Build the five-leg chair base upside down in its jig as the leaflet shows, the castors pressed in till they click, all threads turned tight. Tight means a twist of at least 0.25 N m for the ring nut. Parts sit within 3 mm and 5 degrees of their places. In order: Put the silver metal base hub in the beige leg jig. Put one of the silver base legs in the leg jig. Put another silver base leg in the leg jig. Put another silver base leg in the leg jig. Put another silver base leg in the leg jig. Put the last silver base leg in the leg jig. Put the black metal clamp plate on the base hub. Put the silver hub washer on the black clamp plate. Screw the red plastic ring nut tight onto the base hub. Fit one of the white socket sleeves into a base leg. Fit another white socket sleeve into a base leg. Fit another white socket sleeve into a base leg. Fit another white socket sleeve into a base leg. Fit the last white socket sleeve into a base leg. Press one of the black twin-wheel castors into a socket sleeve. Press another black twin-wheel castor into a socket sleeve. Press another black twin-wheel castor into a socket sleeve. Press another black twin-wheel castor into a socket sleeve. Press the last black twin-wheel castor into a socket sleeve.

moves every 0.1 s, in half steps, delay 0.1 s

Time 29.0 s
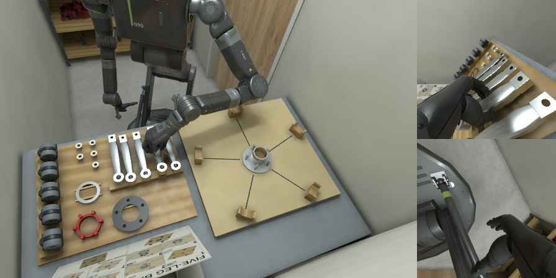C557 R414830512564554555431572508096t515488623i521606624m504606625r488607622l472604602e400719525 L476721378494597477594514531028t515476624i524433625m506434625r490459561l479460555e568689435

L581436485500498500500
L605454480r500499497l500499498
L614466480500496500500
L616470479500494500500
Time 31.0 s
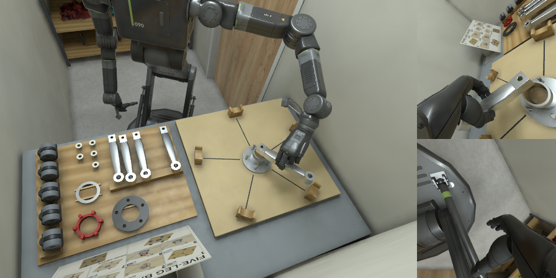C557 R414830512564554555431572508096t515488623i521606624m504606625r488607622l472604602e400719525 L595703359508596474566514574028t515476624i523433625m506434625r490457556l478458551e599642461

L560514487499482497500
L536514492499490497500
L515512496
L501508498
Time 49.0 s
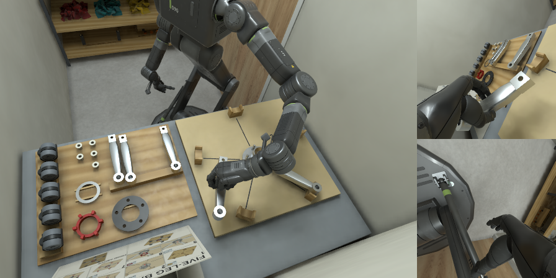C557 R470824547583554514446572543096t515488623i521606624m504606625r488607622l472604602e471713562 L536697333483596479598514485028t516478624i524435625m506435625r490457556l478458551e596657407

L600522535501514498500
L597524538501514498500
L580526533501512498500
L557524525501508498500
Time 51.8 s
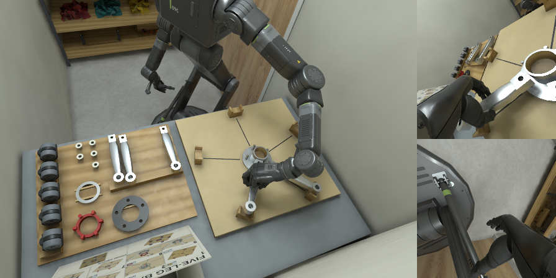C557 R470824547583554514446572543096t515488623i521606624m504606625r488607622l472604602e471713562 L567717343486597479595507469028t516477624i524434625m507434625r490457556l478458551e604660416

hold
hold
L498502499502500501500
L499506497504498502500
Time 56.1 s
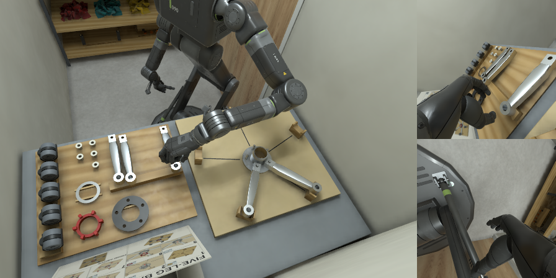C557 R470824547583554514446572543096t515488623i521606624m504606625r488607622l472604602e471712562 L488709361491597480599512511038t515480624i524427625m507426626r490460566l478461560e582673405

L381512527499482502500
L381514527499482502500
L391516525499484502500
L403516521499486502500
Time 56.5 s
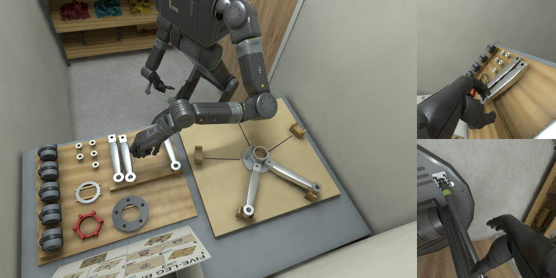C557 R470824547583554514446572543096t515488623i521606624m504606625r488607622l472604602e471712562 L466711366492597479597513522038t515480624i524427625m507426626r490460566l478461560e565683403

L425514517499488502500
L449512513497492501500
L471506507497496501500
L488502503
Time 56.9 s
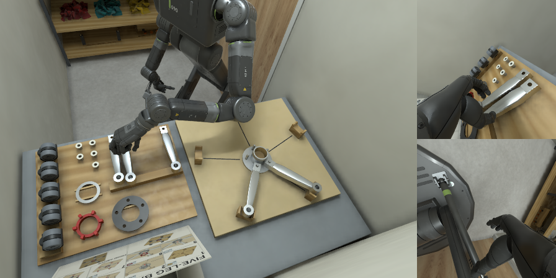C557 R470824547583554514446572543096t515488623i521606624m504606625r488607622l472604602e471712562 L450714369493597478594514530038t515480624i524427625m507426626r490460566l478461560e549689405

hold
hold
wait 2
L501500498
hold
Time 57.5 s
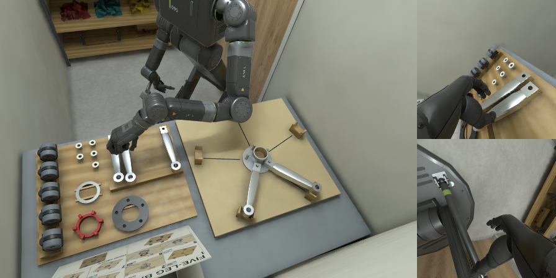C557 R470824547583554514446572543096t515488623i521606624m504606625r488607622l472604602e471712562 L448715370493597477594514531038t515480624i524427625m507426626r490460566l478461560e548690405

hold
hold
Le505488489
Le514468473
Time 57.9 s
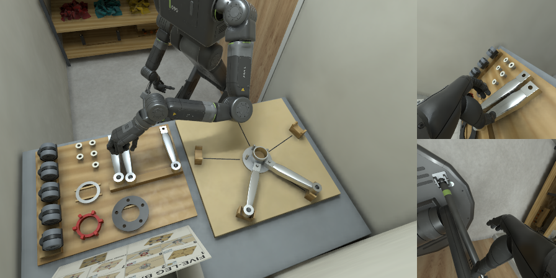C557 R470824547583554514446572543096t515488623i521606624m504606625r488607622l472604602e471712562 L448715370493597477594514531038t515480624i524427625m507426626r490460566l478461560e548690405

Le519454462
Le517448461
Le513448464
Le510446467
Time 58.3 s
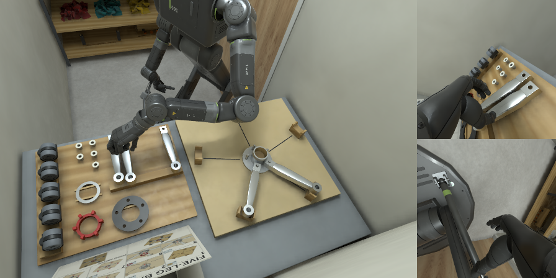C557 R470824547583554514446572543096t515488623i521606624m504606625r488607622l472604602e471713562 L449715370493597477594514531038t515480624i524427625m507426626r490460566l478461560e551682399

Le506448472
Le505448474
Le501450477
Le499450478
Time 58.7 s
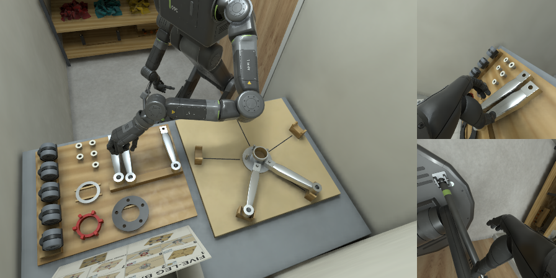C557 R470824547583554514446572543096t515488623i521606624m504606625r488607622l472604602e471713562 L448715370493597477594514531038t515480624i524427625m507426626r490460566l478461560e553670392

Le497454481
hold
hold
hold
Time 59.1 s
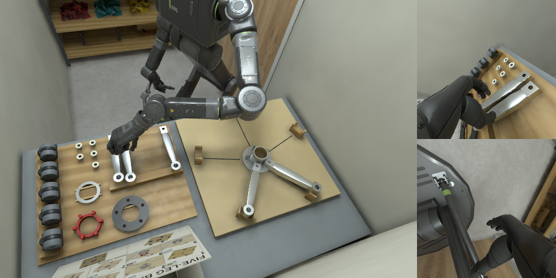C557 R470824547583554514446572543096t515488623i521606624m504606625r488607622l472604602e471713562 L448715370493597477594514531038t515480624i524427625m507426626r490460566l478461560e553662389

L498512499500498500500t500499500i500501500m500501500
L496524498
L496538498
L496544500501500498500
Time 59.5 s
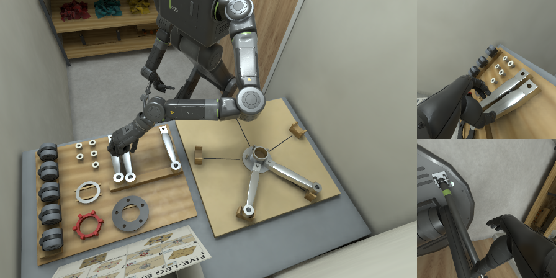C557 R470824547583554514446572543096t515488623i521606624m504606625r488607622l472604602e471713562 L448719369493597477594514531037t515479624i524427625m507427626r490460566l478461560e552664390

L497548501
L497540501
L498534499
L502536501i500498501
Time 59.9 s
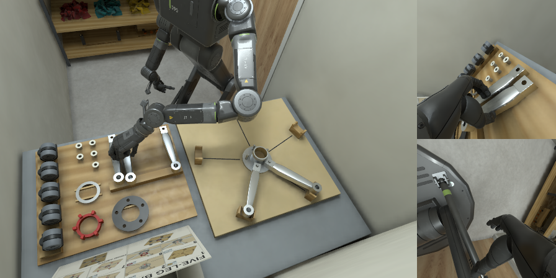C557 R470824547583554514446572543096t515488623i521606624m504606625r488607622l472604602e471713562 L447725369492597477594515531036t515479624i523429625m506428625r490460566l478461560e551667391

L504536500i501497501
L504536500i501496501m500499500
hold
Li502495502
L504532500i502494502
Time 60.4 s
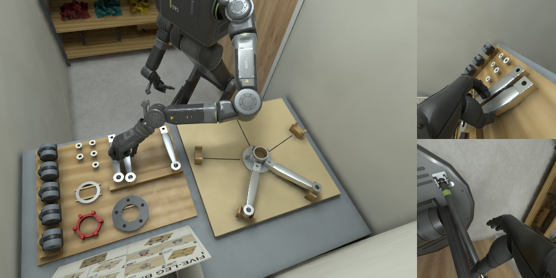C557 R470824547583554514446572543096t515488623i521606624m504606625r488607622l472604602e471713561 L447726369490597477593517531036t515480624i523430624m506428625r490460566l478461560e551668391

L504518500i502493503m500498501
L504500500i503493503e501486494
L503472499i503493502e502474490
L500444500m500501500e506466487
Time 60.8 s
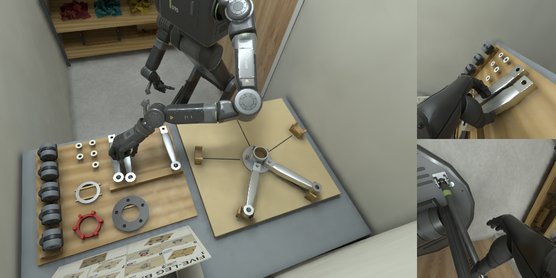C557 R470824547583554514446572543096t515488623i521606624m504606625r488607622l472604602e471713562 L448724369493597478594514532039t515479624i525424627m506426626r490460566l478461560e551666390

L500434500i499501499
L501450503i498504499
L499476502
L498500499
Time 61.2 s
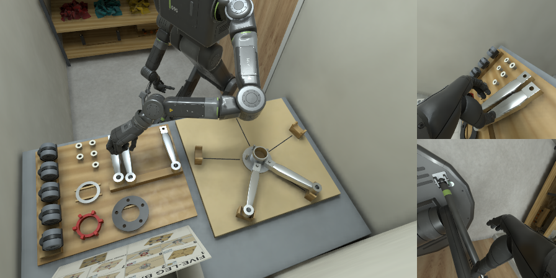C557 R470824547583554514446572543096t515488623i521606624m504606625r488607622l472604602e471713562 L448714370493597477594514531037t515479624i524426626m506427626r490460566l478461560e552661389

L497510497
L496510498
hold
hold
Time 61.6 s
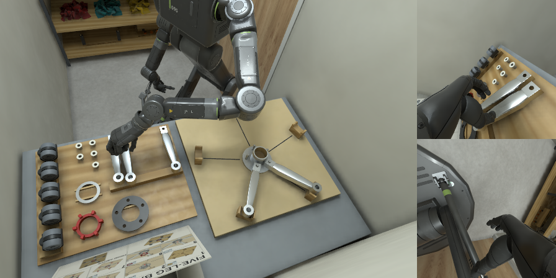C557 R470824547583554514446572543096t515488623i521606624m504606625r488607622l472604602e471713562 L448715369494597478594513532037t515479624i524427626m506427626r490460566l478461560e552662389

hold
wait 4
L499510502
L499524502
L499538502
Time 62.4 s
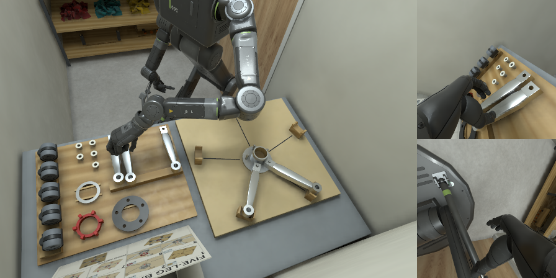C557 R470824547583554514446572543096t515488623i521606624m504606625r488607622l472604602e471713562 L448716369494597478594513532037t515479624i524427626m506427626r490460566l478461560e552662389

L497544501499500502500
L498544499
L498540499
L500534500
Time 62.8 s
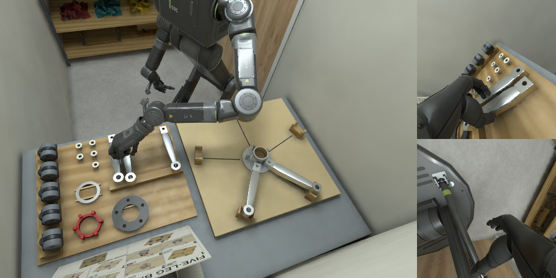C557 R470824547583554514446572543096t515488623i521606624m504606625r488607622l472604602e471713562 L448725370492597477594515531037t515479624i524427625m506427626r490460566l478461560e551667391

L504536502
hold
L503536499
hold
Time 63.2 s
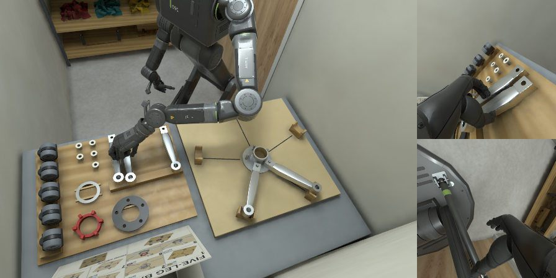C557 R470824547583554514446572543096t515488623i521606624m504606625r488607622l472604602e471713562 L447726370490597476593518531036t515479624i523428625m506427625r490460566l478461560e551668391

Li502497501m500499500
Li502496502m500498500
L506534501
Li502495502m500498501
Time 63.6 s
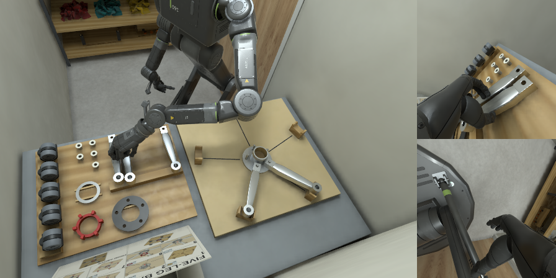C557 R470824547583554514446572543096t515488623i521606624m504606625r488607622l472604602e471713561 L447726369489596476593518531036t515479624i523430624m506427625r490460566l478461560e551668391

Li503494502m500500501
L506524501
L506508501i503493502m500501500
L504482502
L499452502
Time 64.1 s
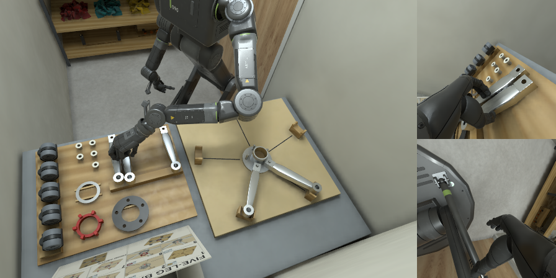C557 R470824547583554514446572543096t515488623i521606624m504606625r488607622l472604602e471713562 L448725370491597477594516532038t515479624i525426626m506427626r490460566l478461560e552667391

L496432498i499500500e502462486
L499440502501500498500i498503499
L499466502i498504499
L500494500
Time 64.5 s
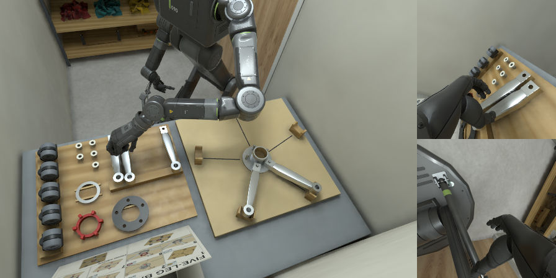C557 R470824547583554514446572543096t515488623i521606624m504606625r488607622l472604602e471713562 L448715370493597477594515532038t515479624i525424626m506427625r490460566l478461560e552662389

L499508497
L498510499
hold
L498502499
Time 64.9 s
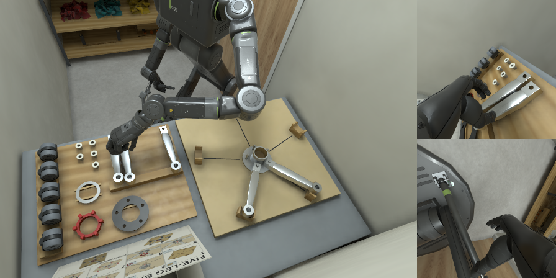C557 R470824547583554514446572543096t515488623i521606624m504606625r488607622l472604602e471713562 L448715370493597478594514532037t515479624i524427625m506427625r490460566l478461560e552662389

L498500499
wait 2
L497508501
L496518500
L496532500
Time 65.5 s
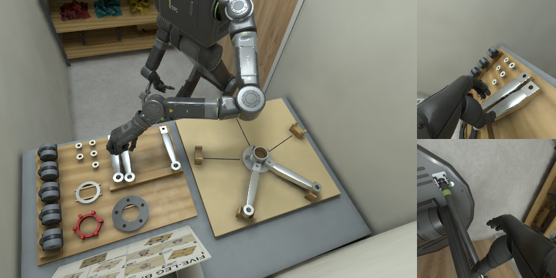C557 R470824547583554514446572543096t515488623i521606624m504606625r488607622l472604602e471713562 L448716370493597478594514532037t515479624i524427625m506427625r490460566l478461560e552663389

L496542500
L498546499
L498544499
L498536499
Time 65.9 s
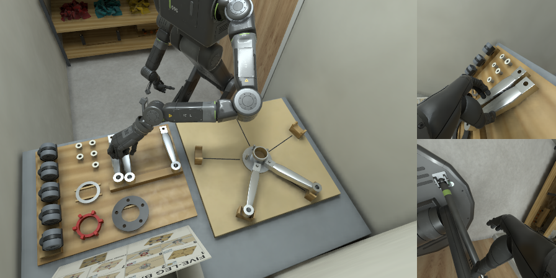C557 R470824547583554514446572543096t515488623i521606624m504606625r488607622l472604602e471713562 L447724370493597478594514532037t515479624i524427625m506427625r490460566l478461560e551666390

L502534501499500497500
L504536502
L504536500i501497501m500499500
Li502497502
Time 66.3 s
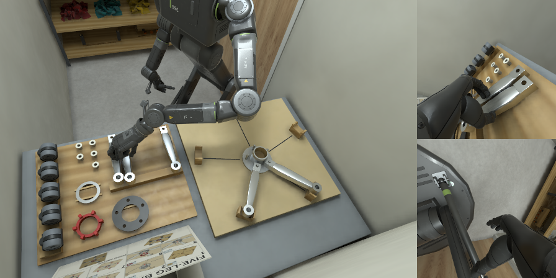C557 R470824547583554514446572543096t515488623i521606624m504606625r488607622l472604602e471713561 L446726370490597476593517531036t515479624i522429624m506428625r490460566l478461560e550668391

Li502496502
Li503495502
L504526500
L504510500i503494502
L504484502
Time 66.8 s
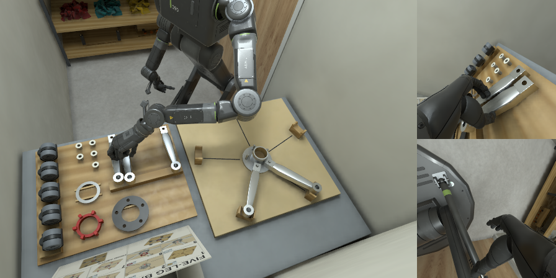C557 R470824547583554514446572543096t515488623i521606624m504606625r488607622l472604602e471713561 L447726369490597476593517531037t515480624i523429624m506427625r490460566l478461560e550668391

L501454503i502495502
L497432501i500499500e502462486
L499438502i498503499
L500466500
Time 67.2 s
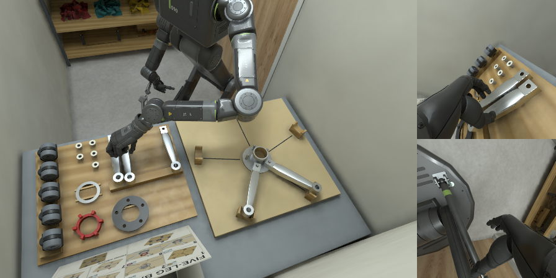C557 R470824547583554514446572543096t515488623i521606624m504606625r488607622l472604602e471713562 L447718370493597477594514531039t515479624i526424627m506427625r490460566l478461560e551664389

L500494500
L498508499
L496510498
hold
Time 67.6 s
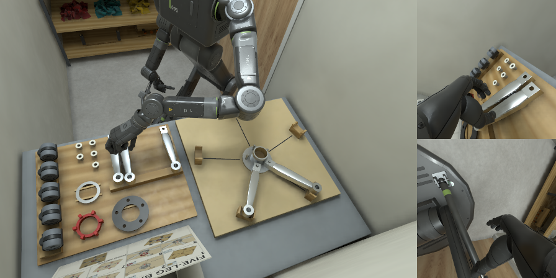C557 R470824547583554514446572543096t515488623i521606624m504606625r488607622l472604602e471713562 L447715370493597477594514531037t515479624i524427625m506427625r490460566l478461560e551662389

hold
L499502502
L500512500
L500524500
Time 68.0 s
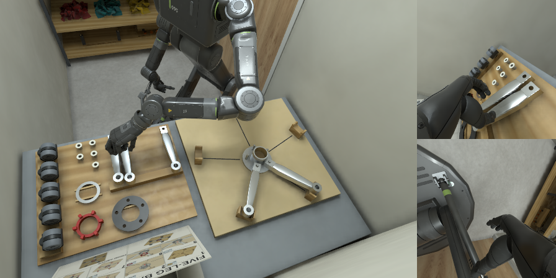C557 R470824547583554514446572543096t515488623i521606624m504606625r488607622l472604602e471712562 L447716370493597477594514531037t515479624i524427625m506427625r490460566l478461560e551663389

L500538500
L498546499502500501500
L498546499
L497540501
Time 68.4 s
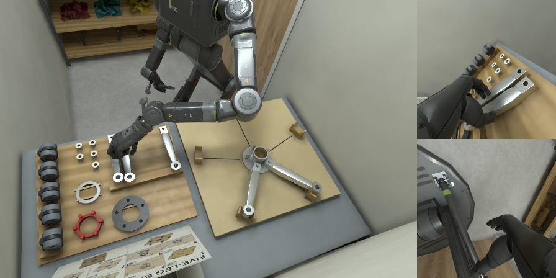C557 R470824547583554514446572543096t515488623i521606624m504606625r488607622l472604602e471713562 L447725370493597478594514532037t515479624i524427625m506427625r490460566l478461560e550667391

L499534502
L504538502
L504538500
L504538500i502498501m500501500
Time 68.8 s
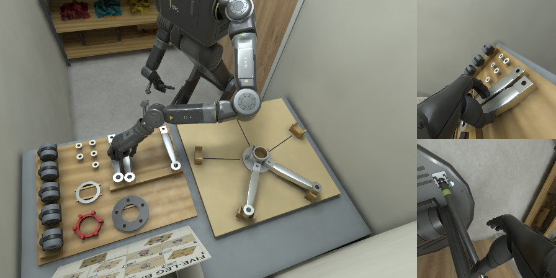C557 R470824547583554514446572543096t515488623i521606624m504606625r488607622l472604602e471712561 L446726370490597477593518531037t515480624i522429624m506427625r490460566l478461560e550668391

Li502498502
L504538500502500490500i502497502m500500501
Li503496502
hold
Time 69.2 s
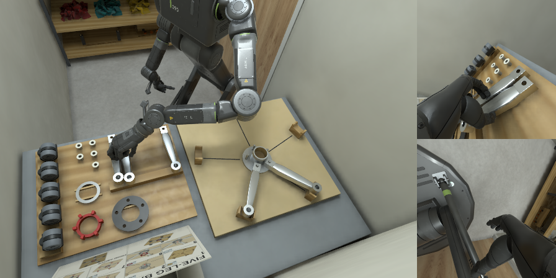C557 R470824547583554514446572543096t515488623i521606624m504606625r488607622l472604602e471713561 L446726369489597476593518531036t515480624i523430624m506428625r490460566l478461560e550668391

L508536501i503494503
L508522501t500498500
L506502502i503493502
L502474501t500499500
L500444500e502464486
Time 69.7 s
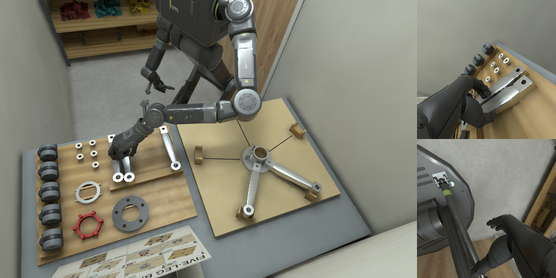C557 R470824547583554514446572543096t515488623i521606624m504606625r488607622l472604602e471713562 L447724370493597478594514531038t515479624i526424627m506427626r490460566l478461560e551667391

L497430501t500501500i499501499
L501446503i498503499
L499476502i498503499
L498500499
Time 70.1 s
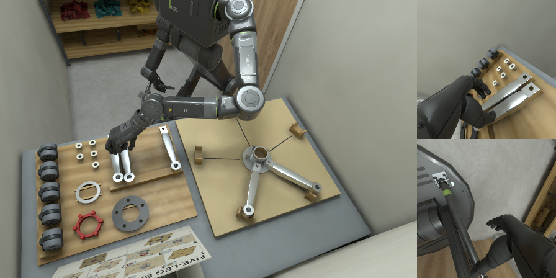C557 R470824547583554514446572543096t515488623i521606624m504606625r488607622l472604602e471713562 L447713370493597477594514531038t515479624i524426626m506427626r490460566l478461560e551661389

L498512499i500501500
L498510499
hold
hold
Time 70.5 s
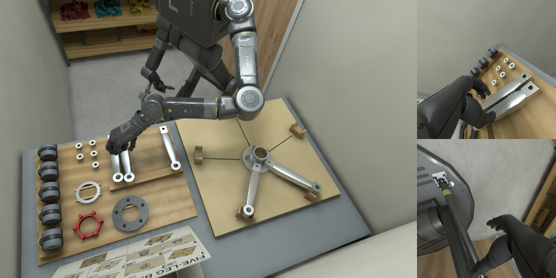C557 R470824547583554514446572543096t515488623i521606624m504606625r488607622l472604602e471713562 L447715370493597478594514531037t515479624i524427626m506427626r490460566l478461560e551662389

hold
L494502489
L489504476
L483506464
L480506456
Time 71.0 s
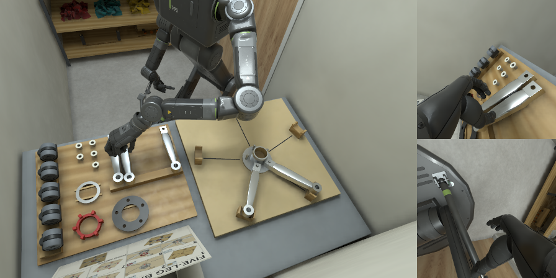C557 R470824547583554514446572543096t515488623i521606624m504606625r488607622l472604602e471713562 L446716367494597478594513531037t515479624i524427626m506427626r490460566l478461560e550662389

L477510448
L477516447
L481522459
L488526473
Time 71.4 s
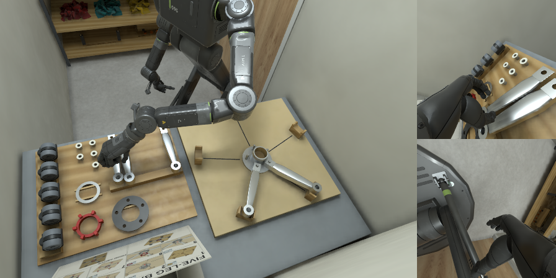C557 R470824547583554514446572543096t515488623i521606624m504606625r488607622l472604602e471713562 L442719356494597478594513531037t515479624i524427626m506427626r490460566l478461560e542662389

L494524489
L497520497
L496512500
L494506499
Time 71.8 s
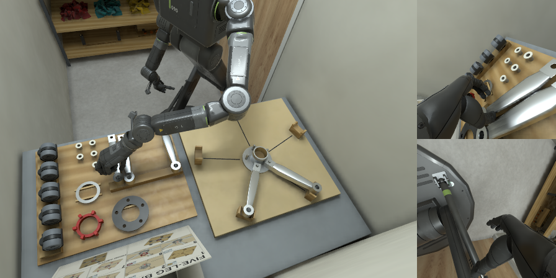C557 R470824547583554514446572543096t515488623i521606624m504606625r488607622l472604602e471713562 L440723353494597478594513531037t515480624i524427626m506427626r490460566l478461560e541664389

L491508496
L487512494t501498500
L485512495
L485512495
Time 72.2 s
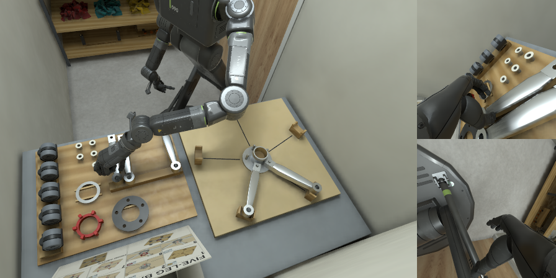C557 R470824547583554514446572543096t515488623i521606624m504606625r488607622l472604602e471713562 L439723353493597478594514531039t514481624i524427626m506427626r490460566l478461560e539664389

L489512495
L493512497t503497501
L496508498
L499502502t504496501
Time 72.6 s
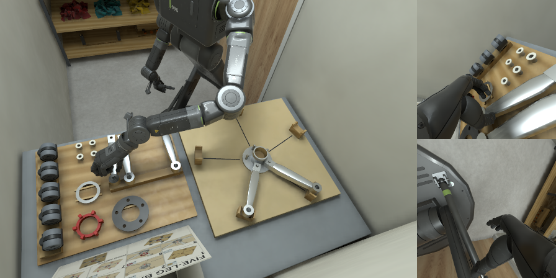C557 R470824547583554514446572543096t515488623i521606624m504606625r488607622l472604602e471713562 L437723352494597477594513531039t513481624i524427626m506427626r490460566l478461560e536664390

L500496511t504495500e510494498
L496490524e512492497
L491490546t503497500
L490496563t500500499
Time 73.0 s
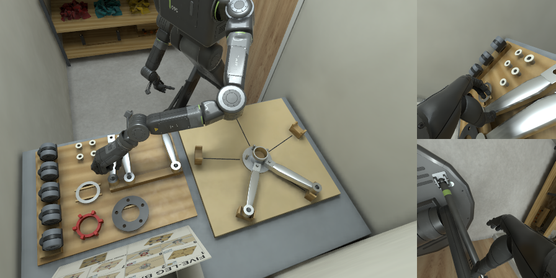C557 R470824547583554514446572543096t515488623i521606624m504606625r488607622l472604602e471713562 L437722355494597478594513531035t516478625i524427626m506427626r490460566l478461560e537663389

L488500567t499502500
L485504559t498503500
L487508540
L493508521t499501500
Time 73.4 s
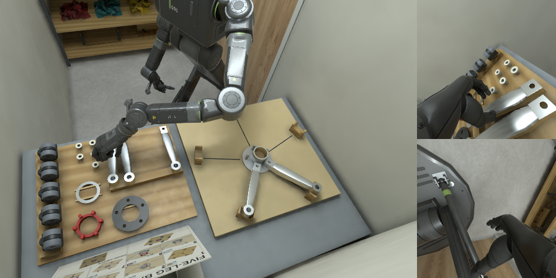C557 R470824547583554514446572543096t515488623i521606624m504606625r488607622l472604602e471713562 L434723369493597477594514531037t516479625i524427626m506427626r490460566l478461560e537667391

L497506507
L499504502
hold
L500500500
